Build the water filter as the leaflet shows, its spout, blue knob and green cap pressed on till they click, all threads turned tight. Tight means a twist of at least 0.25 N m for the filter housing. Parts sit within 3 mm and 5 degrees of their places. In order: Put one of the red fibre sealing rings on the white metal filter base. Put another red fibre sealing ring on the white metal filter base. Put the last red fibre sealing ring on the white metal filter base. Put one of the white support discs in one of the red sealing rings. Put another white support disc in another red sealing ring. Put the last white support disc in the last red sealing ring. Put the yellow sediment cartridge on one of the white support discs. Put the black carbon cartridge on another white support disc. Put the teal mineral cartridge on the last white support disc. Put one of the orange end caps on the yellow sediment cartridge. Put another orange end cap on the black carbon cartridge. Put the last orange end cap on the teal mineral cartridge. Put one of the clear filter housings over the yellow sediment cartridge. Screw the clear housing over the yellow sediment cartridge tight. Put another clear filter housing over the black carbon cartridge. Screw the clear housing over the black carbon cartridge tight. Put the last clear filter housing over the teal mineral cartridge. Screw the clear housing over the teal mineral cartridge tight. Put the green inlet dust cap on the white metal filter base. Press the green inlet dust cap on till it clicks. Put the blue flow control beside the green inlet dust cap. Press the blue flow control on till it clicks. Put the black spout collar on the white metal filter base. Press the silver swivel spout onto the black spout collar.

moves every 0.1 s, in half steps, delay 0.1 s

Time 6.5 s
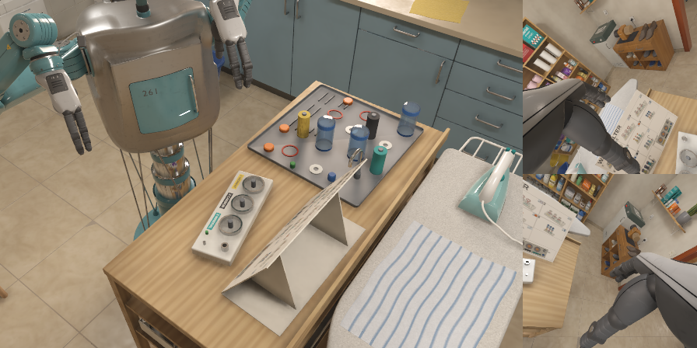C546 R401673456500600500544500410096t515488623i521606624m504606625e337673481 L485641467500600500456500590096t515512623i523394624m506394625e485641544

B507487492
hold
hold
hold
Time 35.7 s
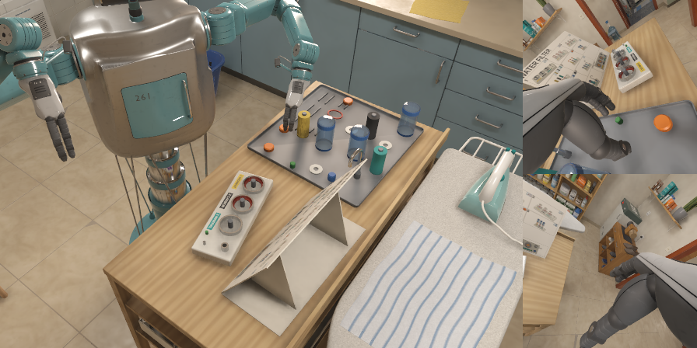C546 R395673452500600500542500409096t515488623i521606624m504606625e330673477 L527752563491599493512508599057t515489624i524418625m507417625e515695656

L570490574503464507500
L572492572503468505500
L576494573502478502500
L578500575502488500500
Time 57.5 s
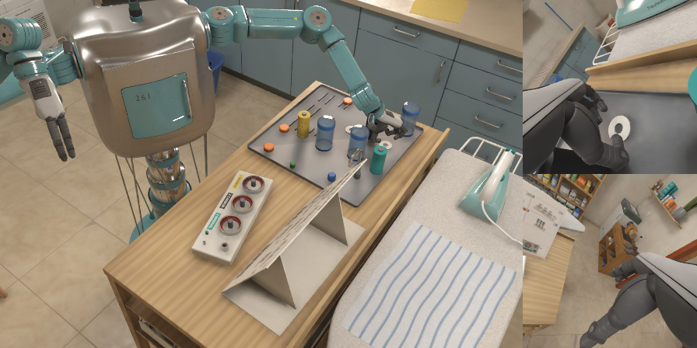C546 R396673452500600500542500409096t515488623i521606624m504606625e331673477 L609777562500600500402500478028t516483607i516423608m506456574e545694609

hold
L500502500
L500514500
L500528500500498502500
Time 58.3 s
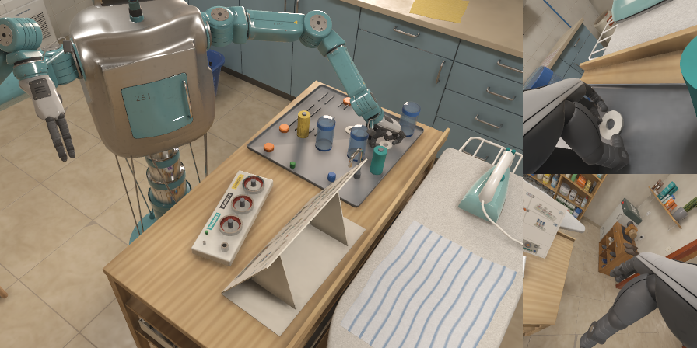C546 R396673452500600500542500409096t515488623i521606624m504606625e331673477 L608783562500600500403499477028t516483607i516423608m506456574e545697606

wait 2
Lt501495500i501506500
Lt501489500i501511500
Lt501489500i501511500
Lt500500499i500500499
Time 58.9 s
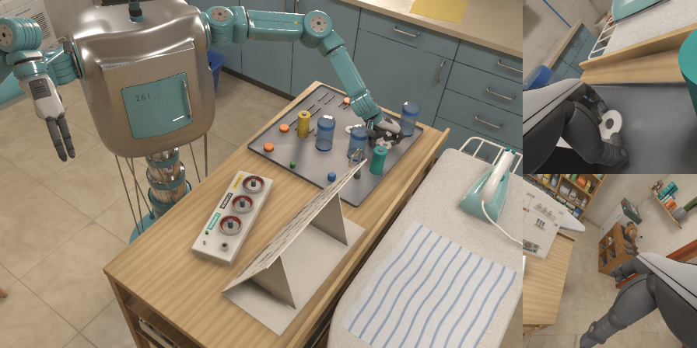C546 R396673452500600500542500409096t515488623i521606624m504606625e331673477 L608783562500600500403500477022t517479607i517428608m506456574e545697606

Lt500499498i500502498m500500498
Lt500498498m500500497
Lt500497499i500504499m500500497
Lt500496499m500500497
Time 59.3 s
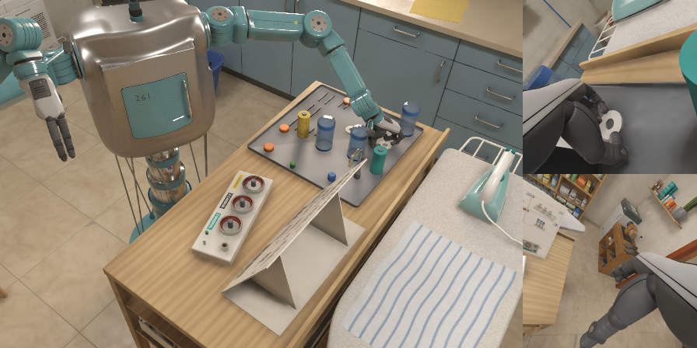C546 R396673452500600500542500409096t515488623i521606624m504606625e331673477 L608783562500600500403500477022t516479606i517428607m506456573e545697606

L500492500t501495499i501505499m500500497
L500476500500502500500i501506499m500500497
L502450500500504500500t500494498i501506498m500500497
L500422500500508500500
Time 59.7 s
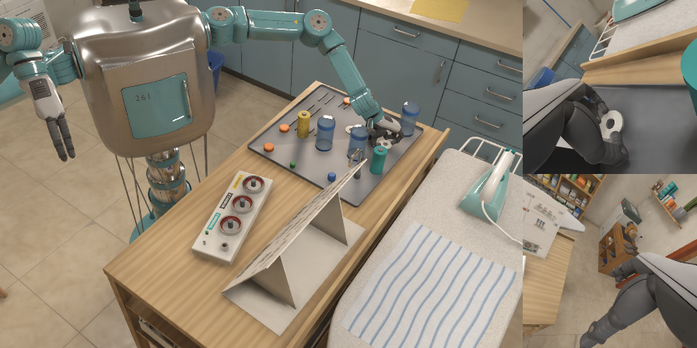C546 R396673452500600500542500409096t515488623i521606624m504606625e331673477 L608781562500600500403500478022t517479607i517428608m506456569e545696607

L496404497500510500500t500493498i501507498m500500497
L489394494500512500500
L471404482502512500500m500500497
L443424467502512500500
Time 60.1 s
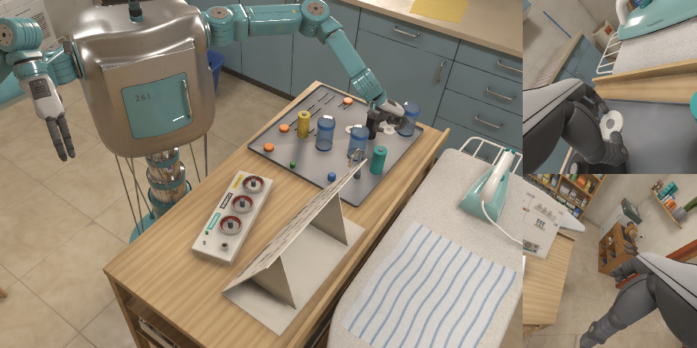C546 R396673452500600500542500409096t515488623i521606624m504606625e331673477 L607762562500600500401500484022t517479607i517428608m506456566e543691616

L421448453500514500500
L410468445500512500500m500499499
L407488442500512502500
L405500442500512502500
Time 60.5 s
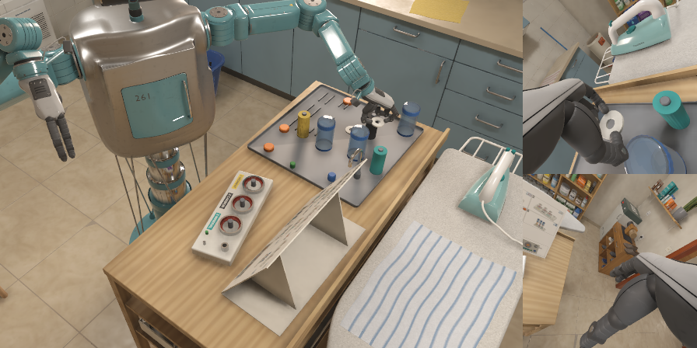C546 R395673452500600500542500409096t515488623i521606624m504606625e331673477 L593750553501600500400501494022t517479607i517428608m506456564e542689620

L403506442500512502500
L403506442500512500500
L403508442500512500500e513502453
L403508442502512502500e512498443
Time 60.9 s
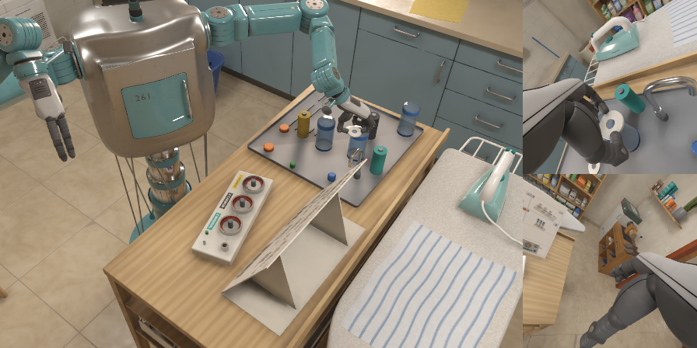C546 R396673452500600500542500409096t515488623i521606624m504606625e331673477 L572750541501600500400501502022t517479607i517428608m506455563e544690614

L403506442502512502500
L403508442500512502500
L405508442500512500500
L405508442500514500500
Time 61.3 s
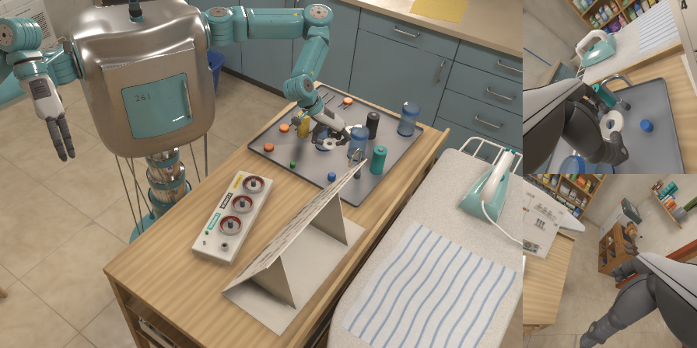C546 R396673452500600500542500409096t515488623i521606624m504606625e331673477 L552752529500600500401500511022t517479607i517428608m506455563e546690601

L403508442500514500500e496506412
L402508444500512502500e489506406
L402506444500512502500e481506403
L403508442500512500500
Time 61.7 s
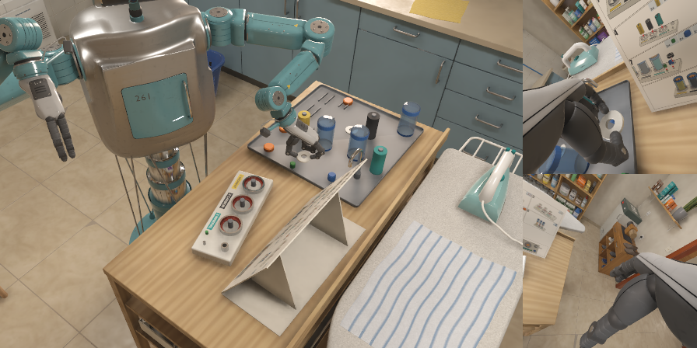C546 R396673452500600500542500409096t515488623i521606624m504606625e331673477 L531754516500600500402500520022t517479607i517428608m506455563e545692583

L405508442500512500500
L405508442500512502500
L403506442500512502500
L403508442500512500500e443506408
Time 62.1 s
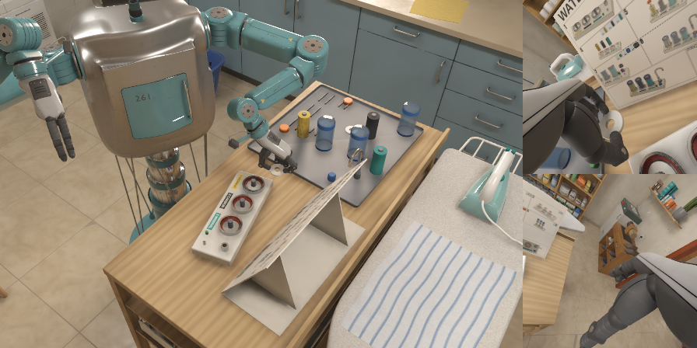C546 R396673452500600500542500409096t515488623i521606624m504606625e331673477 L511755504500600500404500529022t517479607i517428608m506455563e538695562

L406518444500514500500e438492414
L416534450500514500500e438500426
L437548464500512500500e452518451
L471558482500508500500e473530479
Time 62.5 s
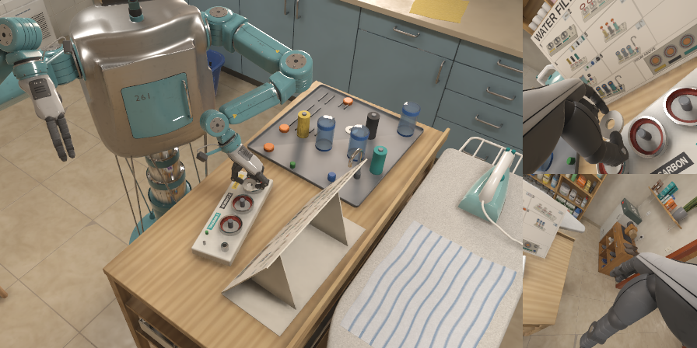C546 R395673452500600500542500409096t515488623i521606624m504606625e331673477 L492759493500600500407500538022t517479607i517428608m506455563e526696544

L494548497e492524497
L502524500
L500506500
hold
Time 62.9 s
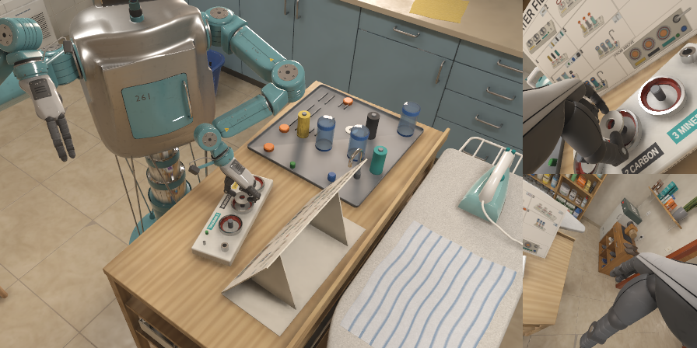C546 R396673452500600500542500409096t515488623i521606624m504606625e331673477 L488768491500600501409500541022t517479607i517428608m506455563e522701541

hold
L500502502494502501500
L500506502490502500500
L500510502
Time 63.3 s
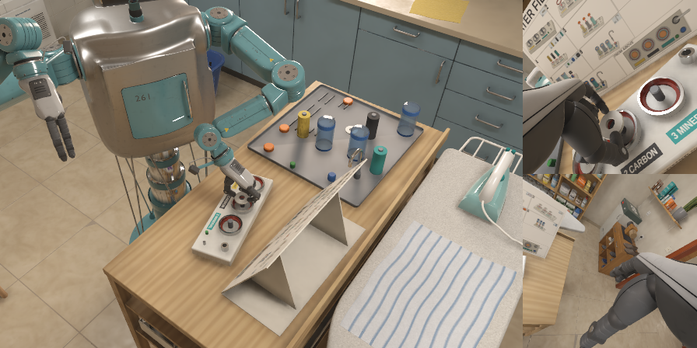C546 R395673452500600500542500409096t515488623i521606624m504606625e331673477 L488768490500600499409501541022t517479607i517428608m506455563e522701541

L500514500
L500516500
L500516500
L500514500
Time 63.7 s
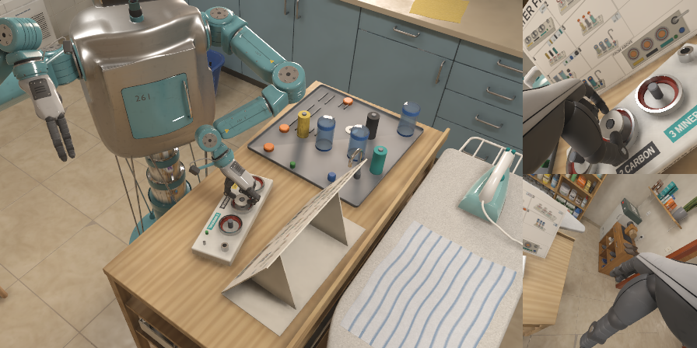C546 R395673452500600500542500409096t515488623i521606624m504606625e331673477 L488771491500600496409502542022t517479607i517428608m506455563e522703542

L500510500
hold
L500502500
hold
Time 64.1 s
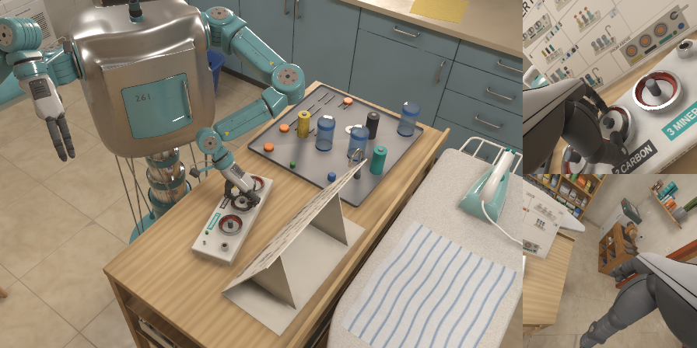C546 R396673452500600500542500409096t515488623i521606624m504606625e331673477 L488773490500600496409502542022t517479607i517428608m506455563e522704542

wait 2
Lt500497499i500504498
Lt500499500i500501500
Lt500501500i500499500
Lt500502500i500498500
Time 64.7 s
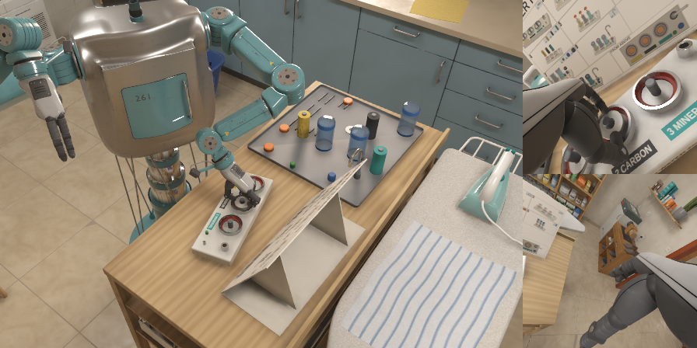C546 R396673452500600500542500409096t515488623i521606624m504606625e331673477 L488773491500600496409502542022t517479607i517428608m506455563e522704542

Lt499503500i500497500
Lt499504500i499495500m500501504
Lm500500506
Lt500501500m500500506
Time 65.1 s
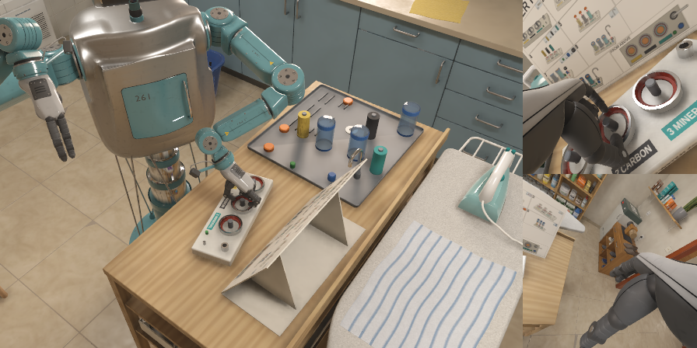C546 R396673452500600500542500409096t515488623i521606624m504606625e331673477 L488773491500600496409502542028t516483607i516424608m506456565e522704542

Lm500500506
Lm500501505
L500492500m500501504
L502478500m500500502
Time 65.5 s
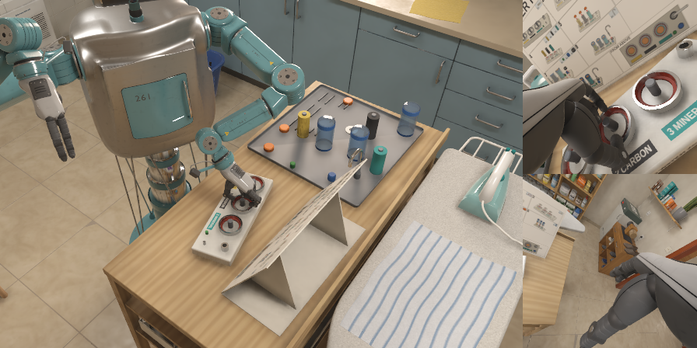C546 R396673452500600500542500409096t515488623i521606624m504606625e331673477 L488773491500600496409502542028t516483607i516423608m506457573e522704542

L510458510
L526442525e532462524
L545442543e547458545
L562452560e559464568
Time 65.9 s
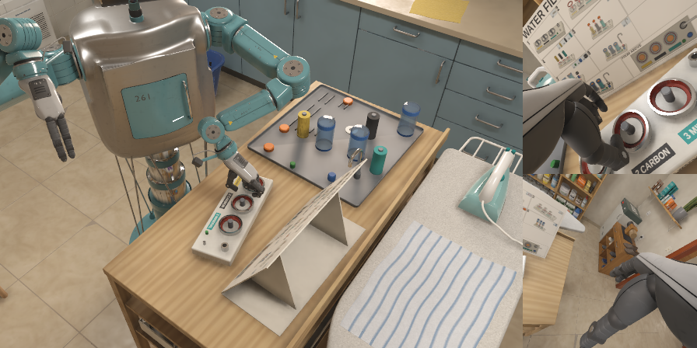C546 R395673452500600500542500409096t515488623i521606624m504606625e331673477 L491764494500600496409502542028t516483607i516423608m506456574e526699544

L571466570500494500500e562472582
L576478573500488500500e552480585
L576482573502484500500
L576484575502480500500
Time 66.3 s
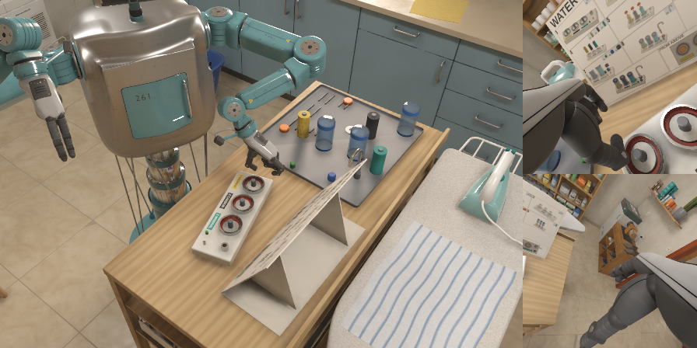C546 R396673452500600500542500409096t515488623i521606624m504606625e331673477 L506757508500600495407502537028t516483607i516423608m506456574e538693561

L578484575502478500500
L578486575502478500500
L578486575502480500500
L576486575502480500500
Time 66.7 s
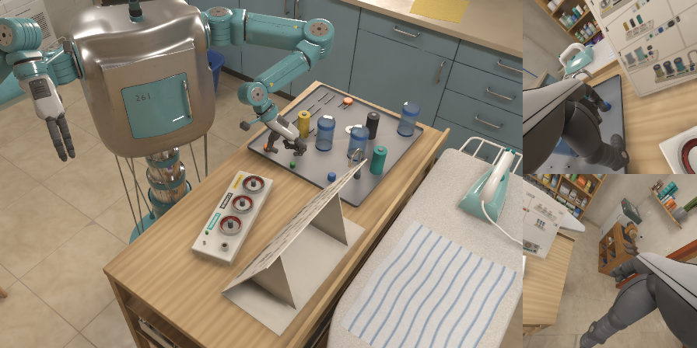C546 R396673452500600500542500409096t515488623i521606624m504606625e331673477 L523754524500600496403501522029t516483607i516423608m506456574e545691582

L576484575502478500500
L578484573502478500500
L578486573502478500500
L578488575502480500500
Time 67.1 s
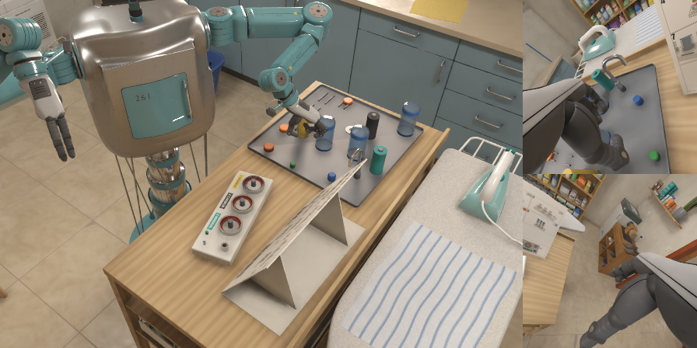C546 R396673452500600500542500409096t515488623i521606624m504606625e331673477 L539751540500600497400500507029t516483607i516423608m506456574e546690605

L578490575502480498500
L578492575500478498500
L578500575500478500500e466502575
Re503502496 L576506575502480500500e468508565
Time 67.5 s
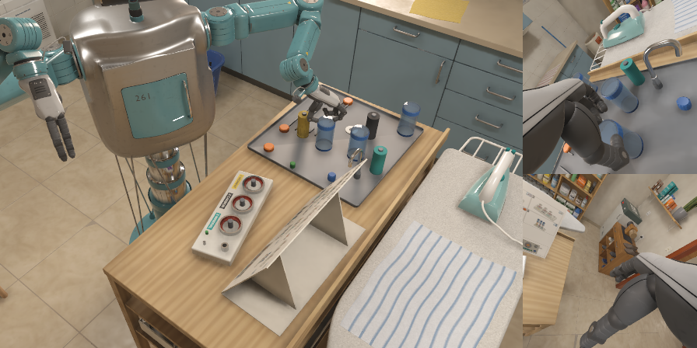C546 R395673452500600500542500409096t515488623i521606624m504606625e331673477 L555749556500600498400500492029t516483607i516423608m506456574e540689625

L576514575502480500500
L574522572500478500500
L571538570502478498500
L566554563502480498500
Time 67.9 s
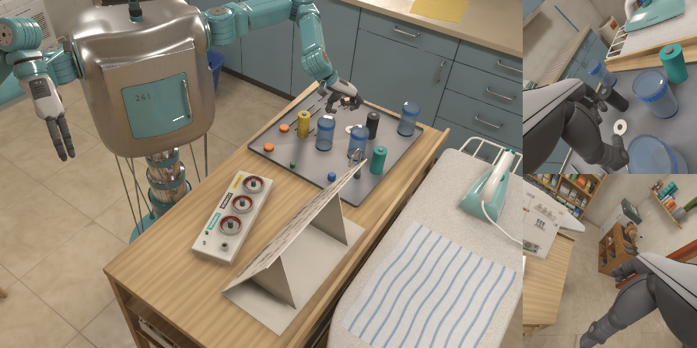C546 R395673452500600500542500409096t515488623i521606624m504606625e331673477 L571752572500600499403499476029t516483607i516423608m506456574e534690637

L554572550500480498500
L540588538500480498500
L524588523502482500500
L512574510500486500500
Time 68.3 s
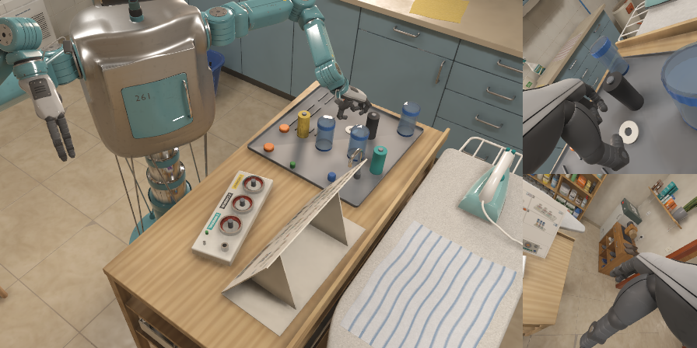C546 R395673452500600500542500409096t515488623i521606624m504606625e331673477 L581769582500600500407500463029t516483607i516423608m506456574e534690636

L504548503500492498500
L500522502500496498500
hold
hold
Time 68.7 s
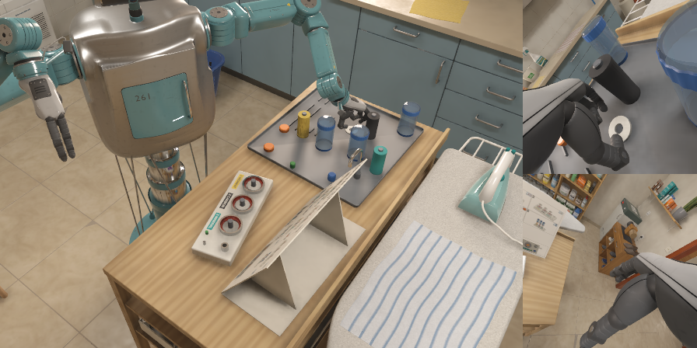C546 R395673452500600500542500409096t515488623i521606624m504606625e331673477 L582777583501600500410501457029t516483607i516423608m506456574e538691630

hold
L498514498500502502500
L498528498
L498532500
L500524500
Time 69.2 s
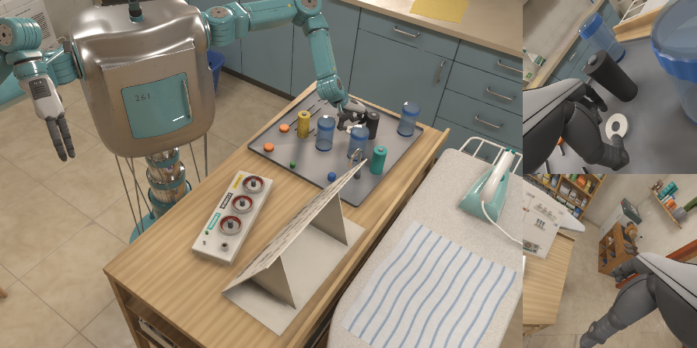C546 R395673452500600500542500409096t515488623i521606624m504606625e331673477 L582780582500600500409500458029t516483607i516423608m506456574e538691629

L500514500
hold
hold
Lt501496500i501503500
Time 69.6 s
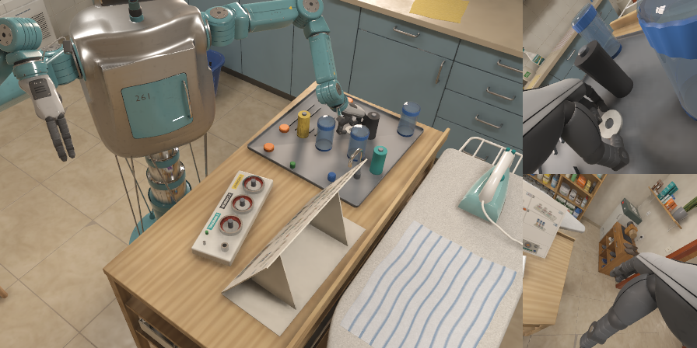C546 R395673452500600500542500409096t515488623i521606624m504606625e331673477 L582783582500600500409500458028t516483607i516423608m506456574e539691627

Lt501491500i501509500
Lt501488500i501512500
Lt500499499i500501499
Lt500498498i501503497m500500498
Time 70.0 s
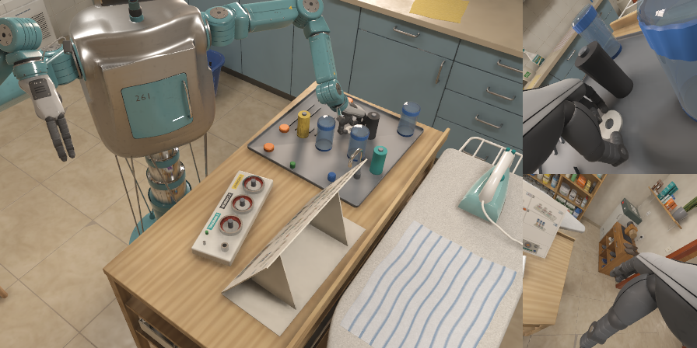C546 R395673452500600500542500409096t515488623i521606624m504606625e331673477 L582783582500600500409500458023t517479608i516426609m506456574e539691627

Lt500497498i501504497m500500497
Lt500495498i501505498m500500497
Lt500494499i500506499m500500497
L500496500m500500497
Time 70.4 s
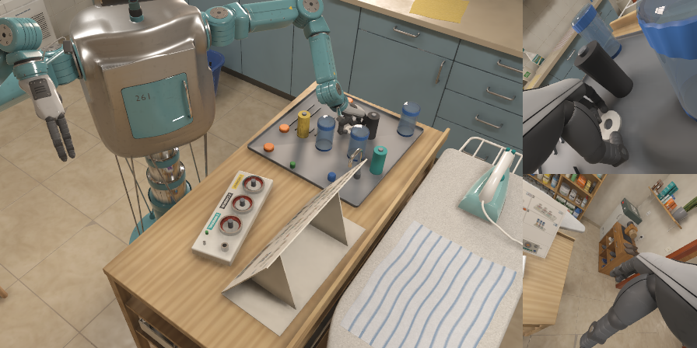C546 R395673452500600500542500409096t515488623i521606624m504606625e331673477 L582783582500600500409500458023t517479606i517427607m506456571e539691627

L500484500500502500500m500500497
L500464500500506500500i501506498m500500497
L500436500500516500500m500500497e473496548
L500412500500524500500e465496561
